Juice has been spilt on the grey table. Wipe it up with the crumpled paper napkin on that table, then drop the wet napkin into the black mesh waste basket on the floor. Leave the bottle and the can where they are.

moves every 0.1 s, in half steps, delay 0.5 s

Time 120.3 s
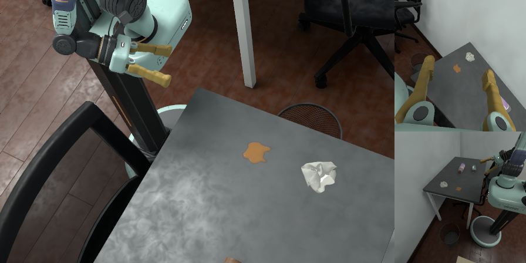C561 R455724415589545491507468405100e420656443

hold
R513498492502500502500
R535498479505500503500
R559498466507502507500
R577498455510506508500
R584496449510508508500
R586494449512510508500
R586494449511512506500
R588494447511514506500
R588494447511516506500
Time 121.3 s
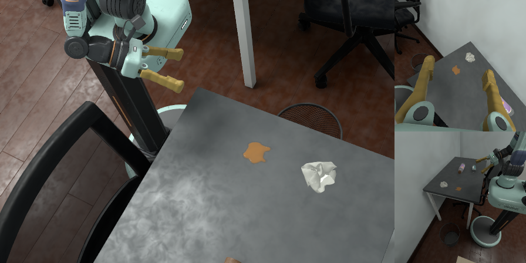C561 R464724409587549493508473404100e424655443

R588494449509518506500
R588494447510520508500
R588494447512522508500
R586494447511524506500
R585492445509526506500
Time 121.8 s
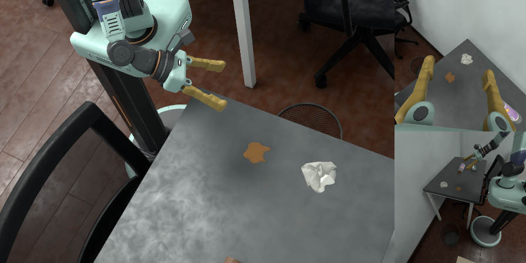C561 R488723396582557491501484401100e431656439

R584492448509526506500
R581494452509526506500
R569494456507524505500
R554494465505520503500
R534496477502514502500
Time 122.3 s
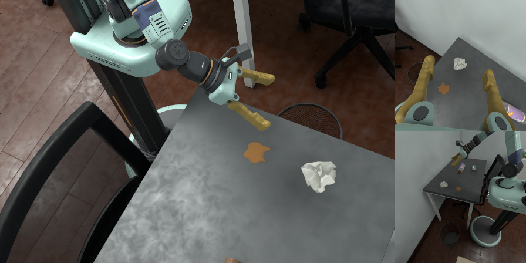C561 R511722382574565484484494402100e442660431

R514498489
hold
hold
hold
R500504498
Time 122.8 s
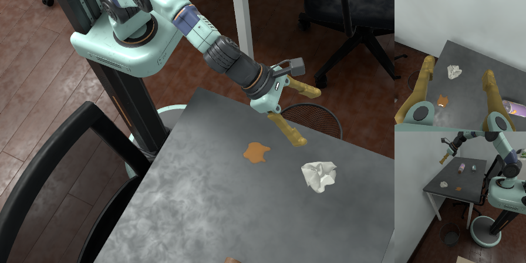C561 R529721371566571475465500406100e455671424

R500512500e500514498
R500524500e500528500
R500534500e500538500
R500544500e500542498
R500554500e502546498
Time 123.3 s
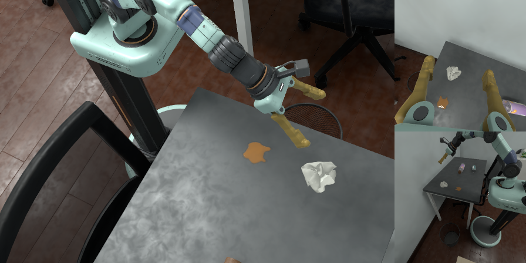C561 R530721371566571474463500407100e457673423

R500554500e502546498
R500550500e500544498
R500544500e500542498
R498538500e500542500
R498542500e500544500
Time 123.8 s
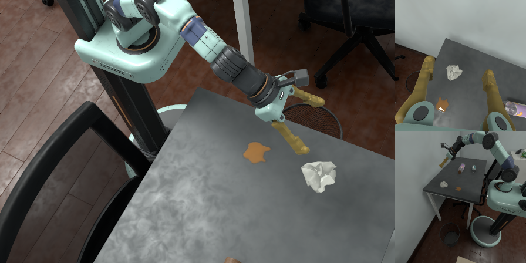C561 R530730371566571474463500407100e457680423

R500544500e500546498
R500546500e502546498
R500544500e500544498
R500540500e500544500
R500542500e500544500
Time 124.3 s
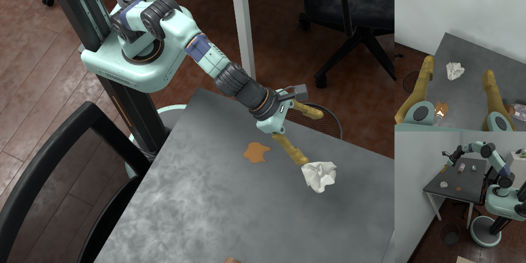C561 R530742371566571474463500407100e457692423

R500544500e500544498
R500542500e500542498
R500534500e500540500
R498520500e498532500
R498508500
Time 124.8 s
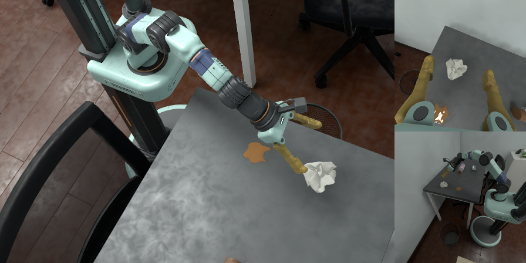C561 R530754371566571474463500407100e457704423

hold
hold
hold
hold
R509520494
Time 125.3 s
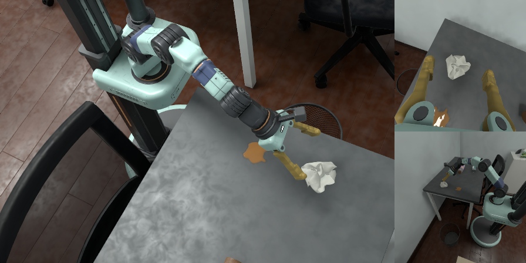C561 R530763371566571474463500407100e457715423

R518542488502500500500
R524556487
R524560487
R519558490
R515554493500500500460
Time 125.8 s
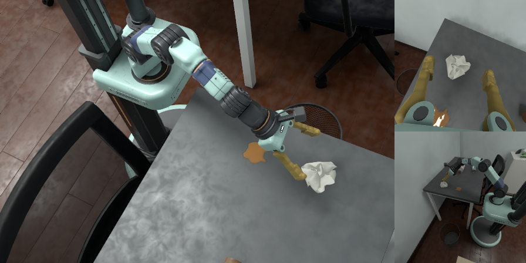C561 R530763371566571474463500407100e457715423

R511544494500500500460
R507532497500500500460
R504516499
hold
R500500500500500500460
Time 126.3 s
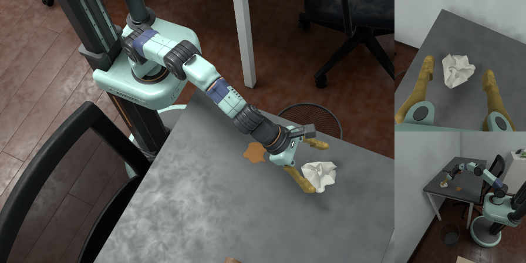C561 R536778367566571474463501407100e462725419

R500500498500500500460
R500500498500500500490
R500500500500500500490
R500500500500500500490
R500500500500500500490
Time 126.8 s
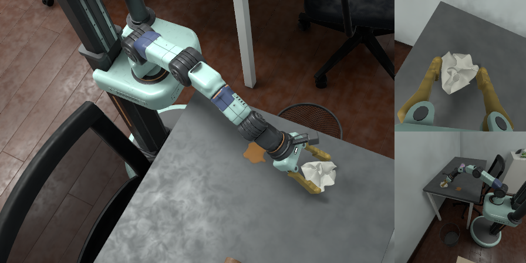C561 R537784367566571474463501407061e464730418

R498500500500500500490
R498500500500500500490
R500500500500500500490
R500500500500500500490
R500500500500500500490
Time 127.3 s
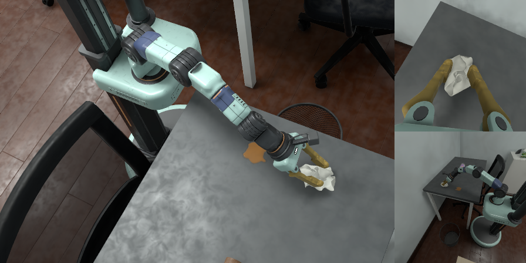C561 R537784367566571475463501407038e464730417

R500500500500500500490
R500500500500500500490
R500500500500500500490
R500500500500500500490
R500500500500500500490
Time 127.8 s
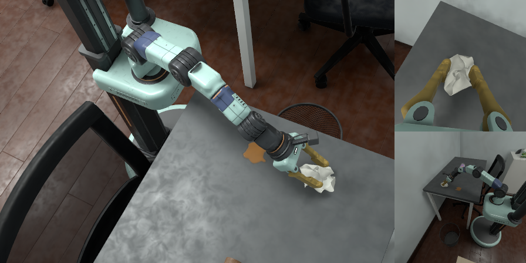C561 R537784367566571474463501407040e464730417

R500500500500500500490
hold
R500500500500500500490
R500500500500500500490
R500500500500500500490
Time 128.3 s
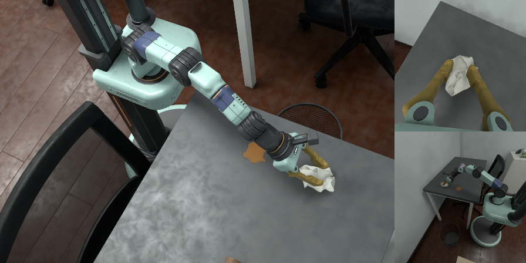C561 R537784367566571474463501407030e464730417

R500500500500500500492
R500500500500500500495
hold
hold
hold
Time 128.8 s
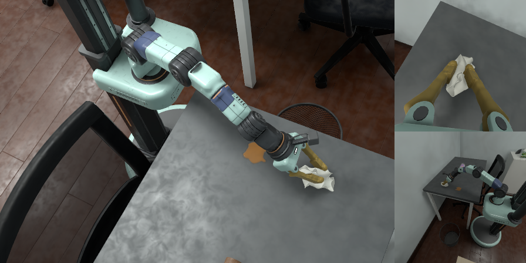C561 R537784367566571474463501407010e464730417

R489480506
R472462515500498500500
R452456527500496500500
R436460539500492500500
R427474544500490500500
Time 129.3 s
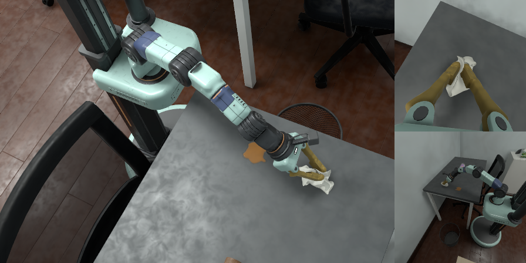C561 R537784367566571474463501407003e464730417

R421490547500488500500
R421508547500488502500
R425524545502488502500
R440542536502490502500
R456554527500494502500
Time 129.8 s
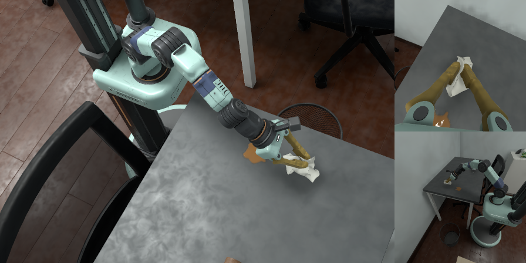C561 R526775373567570477467500406003e457716422

R473552517500496502500
R485540509
R493524503
hold
hold
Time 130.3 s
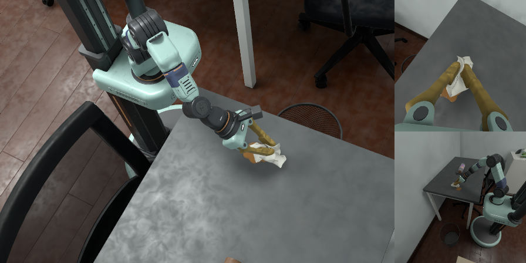C561 R507780384569570483476500403003e446706428

hold
hold
hold
hold
hold
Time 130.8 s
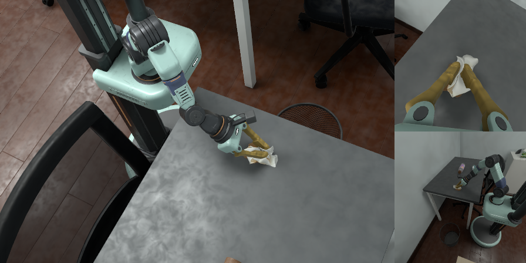C561 R504787386569571484477500403003e446708425

hold
hold
hold
hold
R498502500
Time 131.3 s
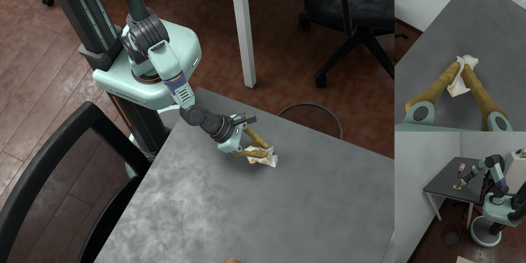C561 R504787386569571484477500403003e446708425

R491502504
R479500506
R475498507
R472500505
R474502505
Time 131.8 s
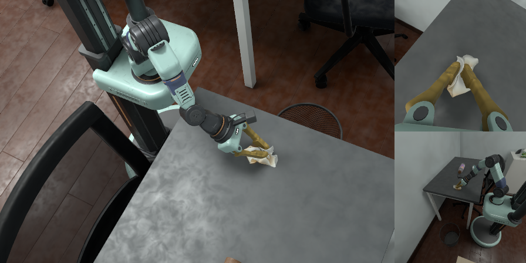C561 R504787386569571484477500403003e446708425

R475502507
R475500507
R473500507
R475502507
R476502504
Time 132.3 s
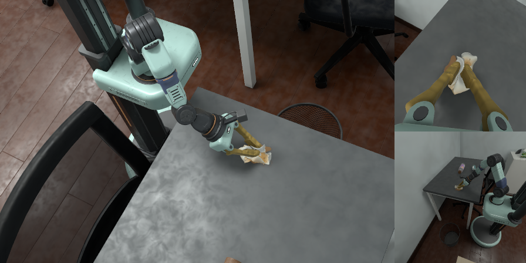C561 R499787387569571484477500403003e443706426

R484502503
hold
hold
hold
R514484499
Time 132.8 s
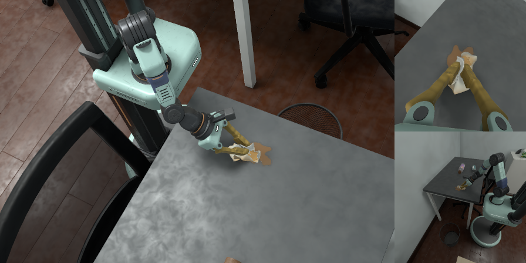C561 R492787389569571484477500403003e440705427

R531472500
R557476501
R582488501
R592500501
R586508500
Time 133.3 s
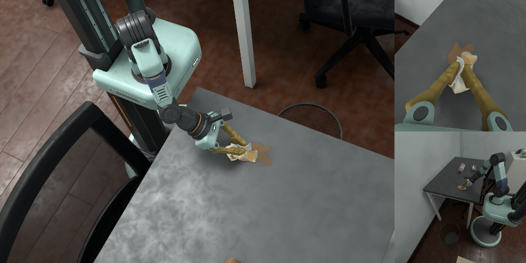C561 R491787389569571484477500403003e439705427

R553520500
R516528501
R488520502
R472506505
R465500507
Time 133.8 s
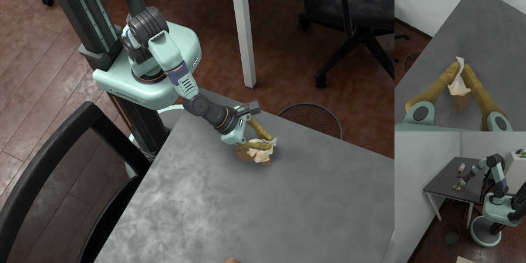C561 R509784390568571484477500403003e446706429

R465500507
R467502506
R467502508
R467502508
R467500508
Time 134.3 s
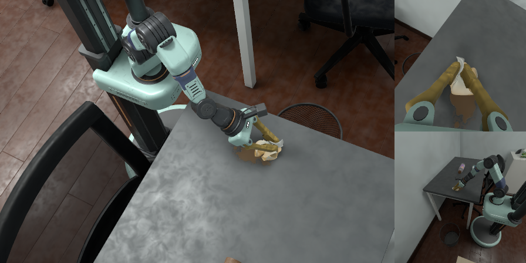C561 R510788391569571484477500403003e450708427

R467500508
R467500506
R467502506
R469502508
R481500506
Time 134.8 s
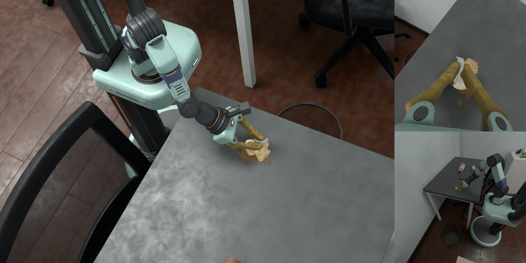C561 R501788392569571484477500403003e445706428

hold
hold
R500502500
hold
hold
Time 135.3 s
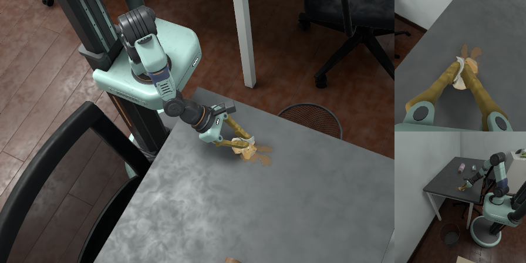C561 R492788394569571484477500403003e440704429

R513484493
R530470486
R557474477
R578488469
R589498465
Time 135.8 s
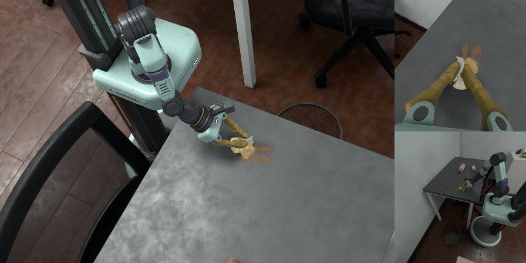C561 R492788394569571484477500403003e440703429

R583506466
R551518478
R515528493
R486520503
R471506506
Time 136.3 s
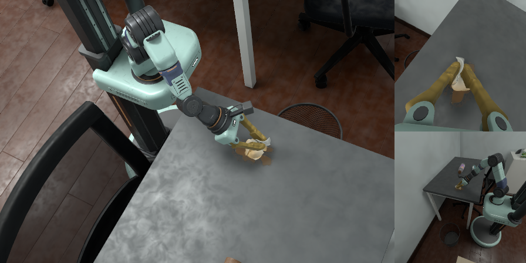C561 R505783389568571484477500403003e444705429

R463500507
R461500509
R463500511
R463502509
R463502509
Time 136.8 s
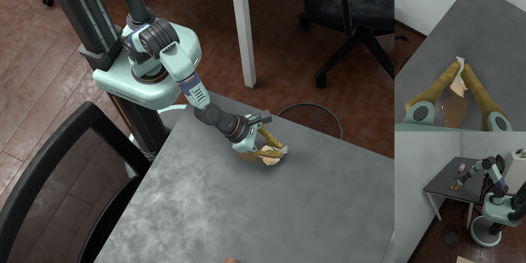C561 R512788386569571484477500403003e451711424

R463500509
R463502509
R463502511
R463502511
R469498508
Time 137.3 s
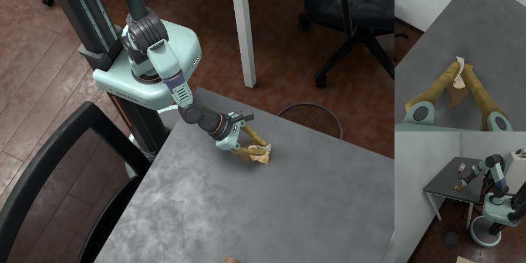C561 R502788388569571484477500403003e446707426

R492486500
R522474490
R557476477
R581486466
R591498463
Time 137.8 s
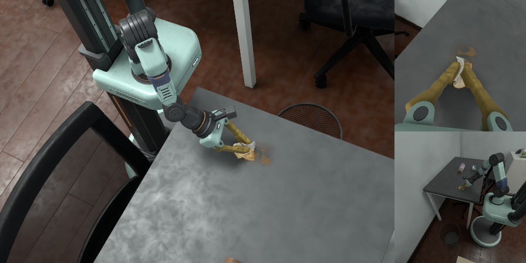C561 R492788391569571484477500403003e440705427

R587508463
R555518477
R517526491
R486518503
R469506506
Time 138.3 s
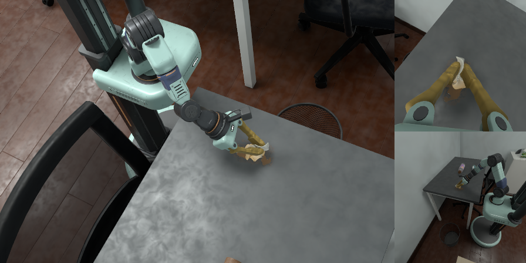C561 R504784386568571484477500403003e444706427

R461502509
R461502509
R463500509
R463500509
R461502509
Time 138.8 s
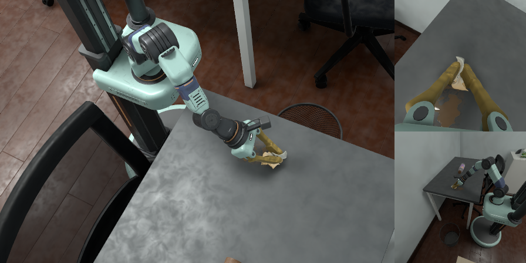C561 R512788382569571484477500403003e450712422

R461502511
R463500511
R463500509
R463502509
R465502509
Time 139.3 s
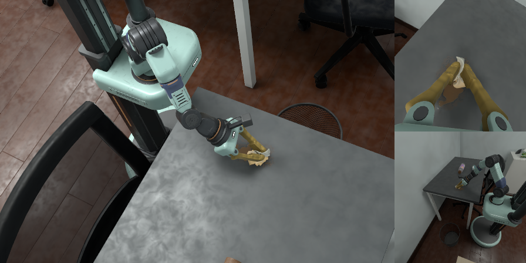C561 R501788385569571484477500403003e445708424

R479502506
hold
R500500500
hold
R500498498
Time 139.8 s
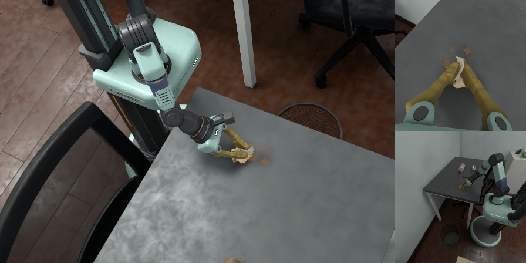C561 R491788387569571484477500403003e440706425

R509484492
R522472486
R544476473
R562488462
R569498456
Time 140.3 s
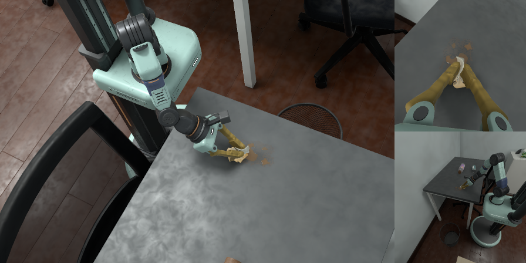C561 R489788388569571484477500403003e439705426

R563506458
R540520474
R515528491
R502520510
R503508526
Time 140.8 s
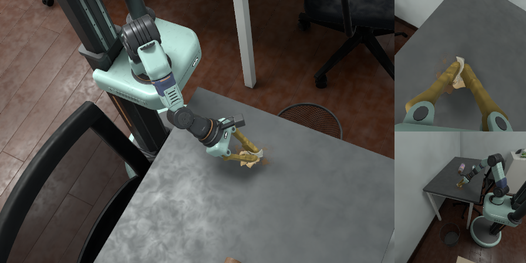C561 R500784381568571484477500403003e442707425

R504500532
R504500532
R504500532
R504500532
R504500532
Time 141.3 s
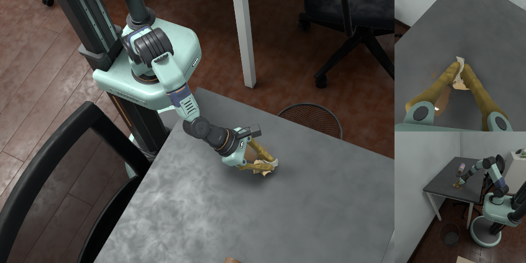C561 R507788378569571484477500403003e448712420

R504500532
R504502532
R501502528
R495500507
R487500484
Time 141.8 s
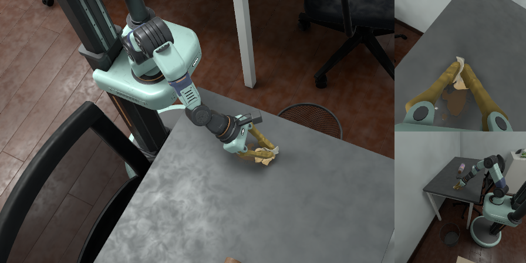C561 R508788387569571483477500403003e448709425

R483502473
R482500471
R482500471
R483500473
R483500473
